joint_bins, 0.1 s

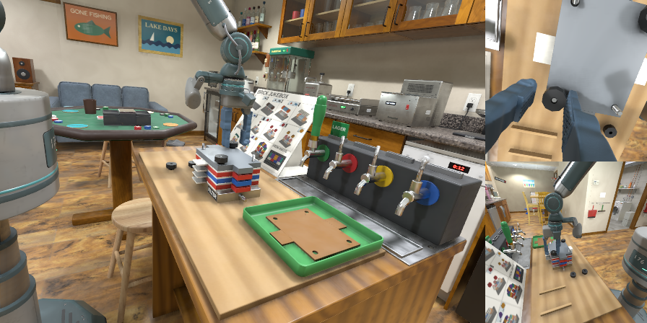R joints 20 47 93 0 39 -103, 590 -207 120, 0 0 -100, -99 13 0, 41. Torso joints 258. Camera 228 -828 295, 53 79 -30, 84 -53 10

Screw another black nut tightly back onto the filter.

128 128 128 128 128 128 4 128
